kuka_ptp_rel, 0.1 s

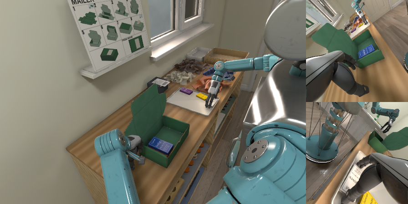R joints 25 73 -35 79 115 -74 -101, 371 -450 18, 0 0 -100, 5 100 0, 96, tips 15 -11 123, 21 104 125, 4 104 126. L joints 37 45 -24 111 76 -82 -30, 449 211 129, -1 0 -100, -37 93 0, 65, tips 15 -6 124, 21 -87 126, 4 -87 126. Torso joints 306. Base. Camera 130 499 686, 49 -65 -58, -82 -57 -6

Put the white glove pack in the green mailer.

R: GRIP(82.8)
R: SET_thumb({thumb_x 0.0, thumb_y 1.5, thumb_z 0.2})
R: SET_middle({middle_x -0.1, middle_y -2.9, middle_z 0.0})
L: GRIP(65.6)
